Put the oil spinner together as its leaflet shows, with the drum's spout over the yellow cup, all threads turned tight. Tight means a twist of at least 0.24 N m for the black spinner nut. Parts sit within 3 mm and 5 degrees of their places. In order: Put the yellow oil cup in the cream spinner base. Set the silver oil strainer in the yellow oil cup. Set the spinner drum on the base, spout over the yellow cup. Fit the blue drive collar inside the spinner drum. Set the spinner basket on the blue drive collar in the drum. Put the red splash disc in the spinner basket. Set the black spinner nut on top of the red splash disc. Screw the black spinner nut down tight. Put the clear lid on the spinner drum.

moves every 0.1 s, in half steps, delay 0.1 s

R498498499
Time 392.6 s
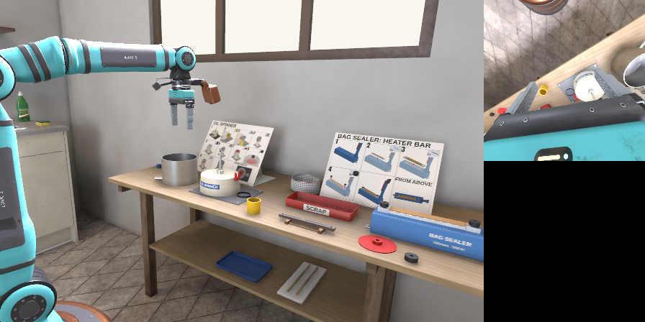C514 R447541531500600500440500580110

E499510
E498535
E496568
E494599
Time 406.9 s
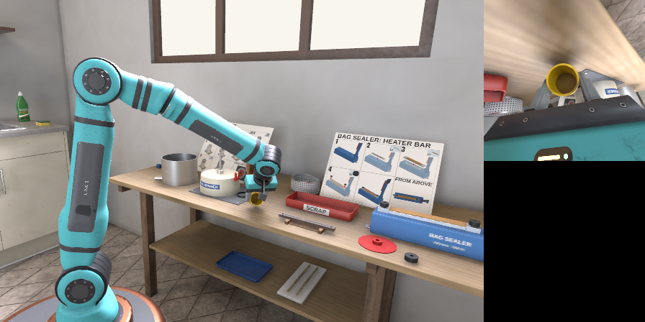C514 R515609534488584553402500479051

R500492498463518493500
R501494496462518494500
R500494498462518495500
R500492496462518496500
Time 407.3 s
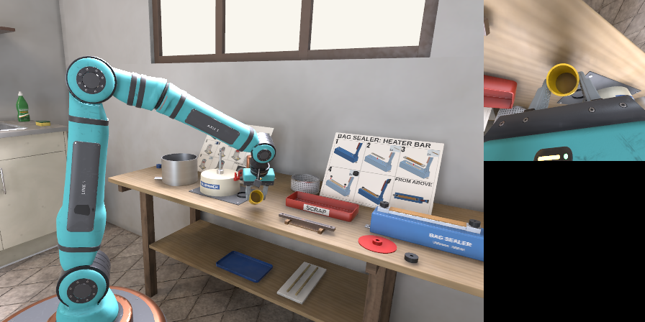C514 R516608533497595532400500491051

R500494496462518497500
R498496496462518500500
R498498496462516502500
R498498496462516503500
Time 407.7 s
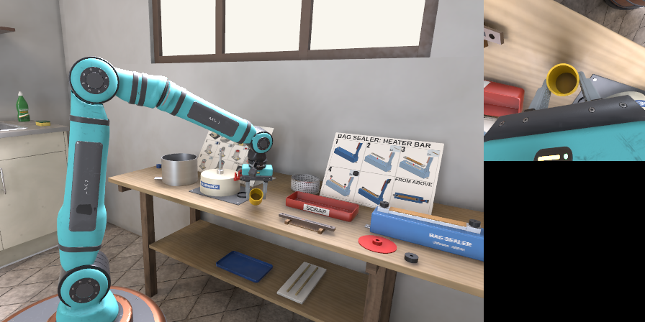C514 R516608533500600508400500503051

R498498496462518502500
R496498496462518503500
R496500496460518504500
R495500497461518507500
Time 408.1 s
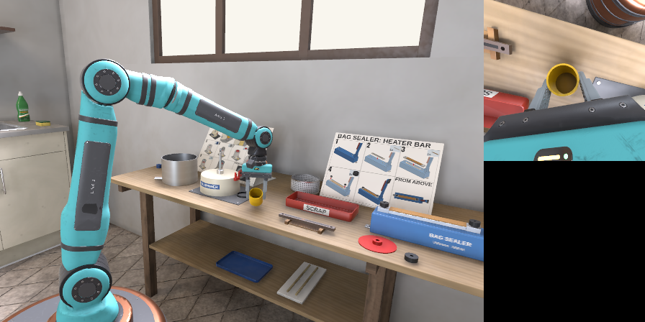C514 R515608532498599483401500515051

R495502497463518508500
R495502497463518509500
R493502497463518510500
R493504498466516511500
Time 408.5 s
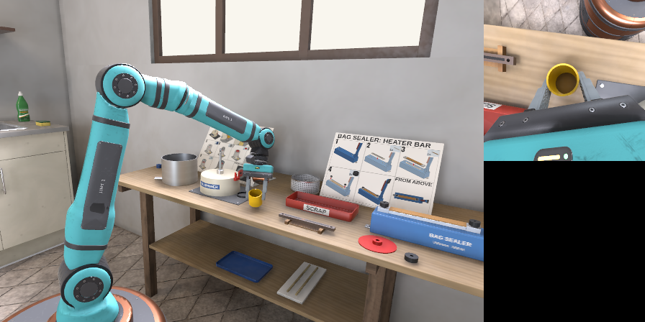C514 R515608531490591461404500526051

R493510498471514508500
R495516497479510507500
hold
hold
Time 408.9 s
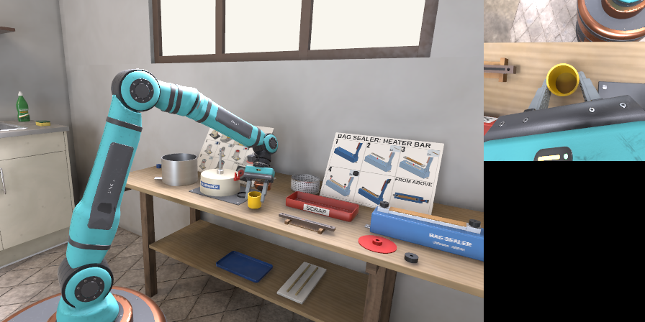C514 R514611531481582446406500535051

R497498499498500501500
hold
hold
hold
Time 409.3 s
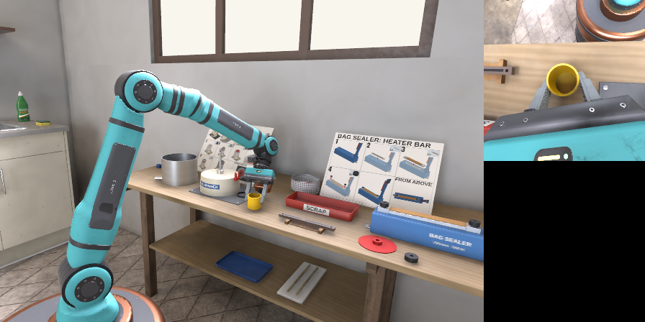C514 R514611531480582446406500535051

R499502498
R499506498
R499508498
R498504501
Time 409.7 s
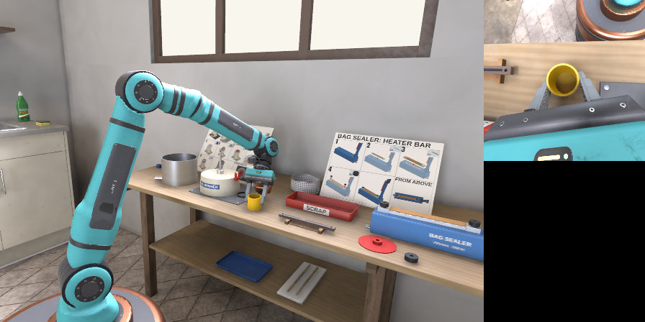C514 R514613531480582446406500535051

hold
R498500501502500499500
hold
hold
R499500498502500499521
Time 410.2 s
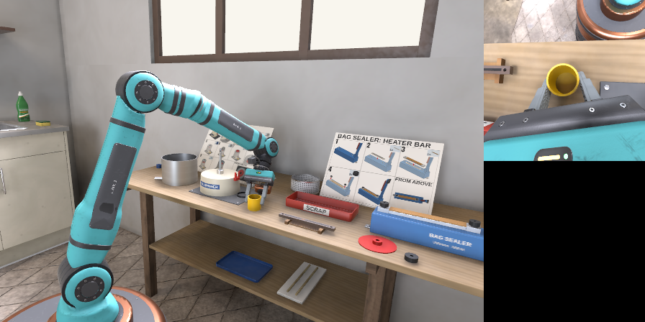C514 R514613531480582446406500534051

hold
hold
R498498501500500500500
hold
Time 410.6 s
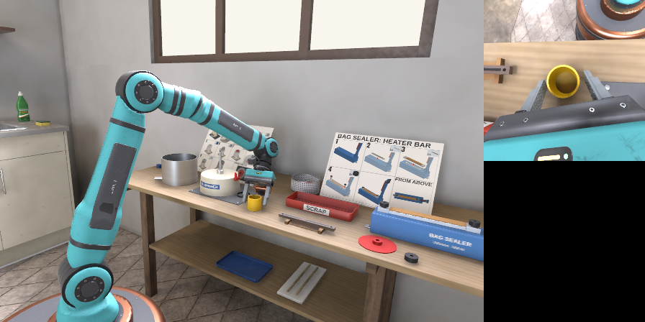C514 R514613531480582446406500535072

hold
hold
R499498498509500497500
R500500500519500493500
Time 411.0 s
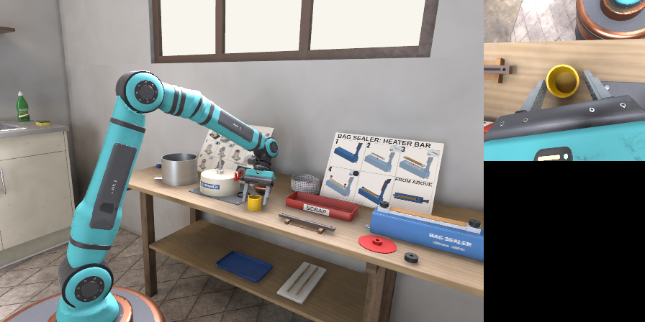C514 R514613531481583447406500534072

R498500501530500489500
R499500503536500487500
R500500500539500485500
R501498502539500485500
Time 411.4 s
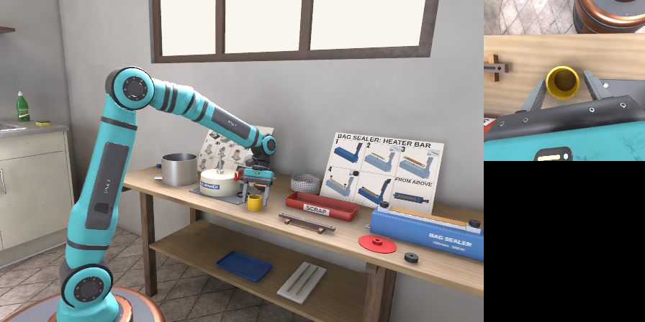C514 R514614532487593466406500535072

R499498503539500485500
R499498503539500485500
R499498503541500485500
R501498502541500485500
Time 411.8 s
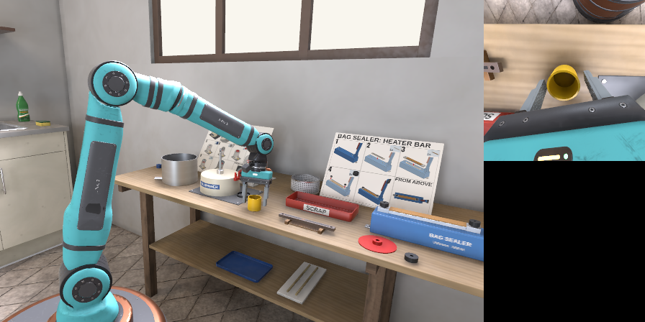C514 R514614532496600491406500534072

R501496504541500485500
R500494504539500486500
R500494504539500486500
R499494503539500484500
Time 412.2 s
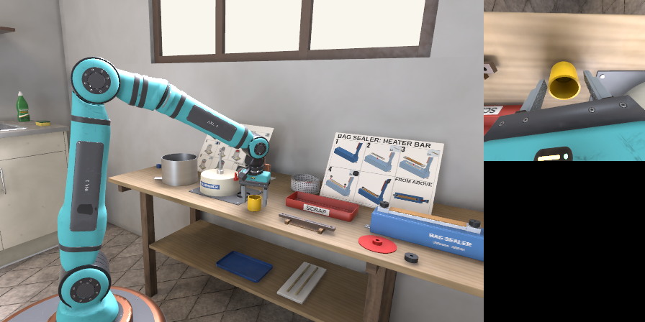C514 R515613533506598517406499534072

R499494503539500484500
R499492503538500486500
R501492502532500488500
R500492500526500490500
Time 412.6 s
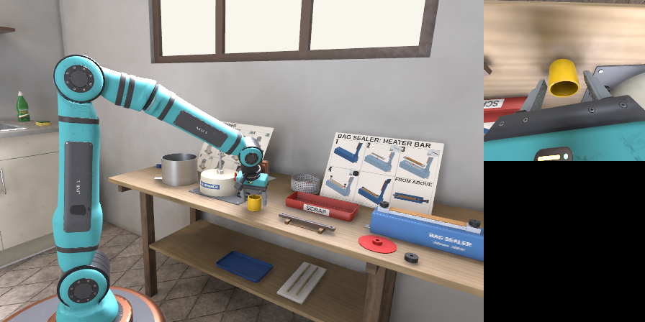C514 R515612534514591539406500534072

hold
R500496500508502497500
hold
hold
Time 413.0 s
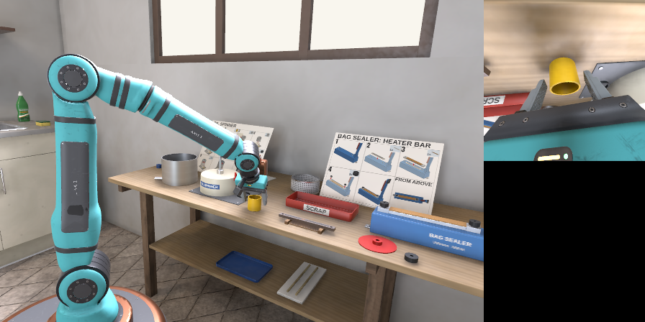C514 R515612534517587546406500535072

hold
R497498499499500498460
R497498499499500498460
R497498499500500500460
R498498501500500500490
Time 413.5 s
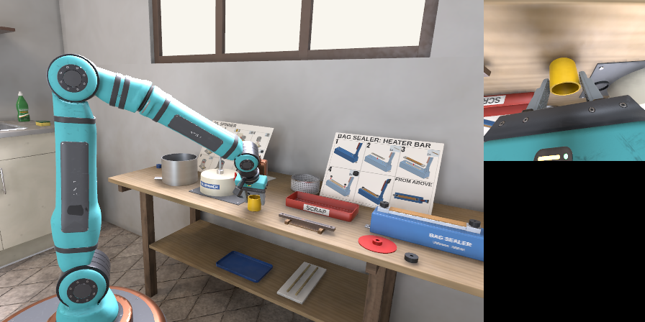C514 R515612534517587545406500535051

R498498501500500500490
R498496501500500500490
hold
hold
R497498499
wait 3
R497472503500498500500
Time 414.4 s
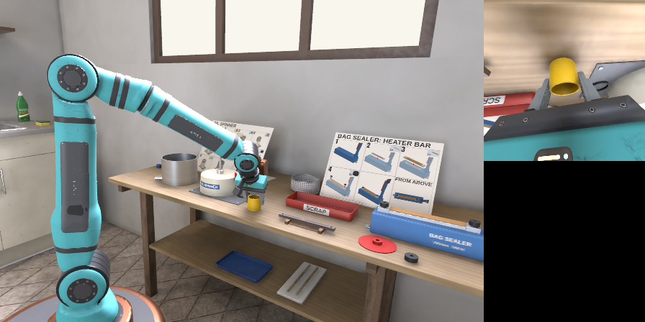C514 R515612534517587545406500535051

R496446508500494500500
R490432525500482500500
R485438541500470500500
R482458556500462500500
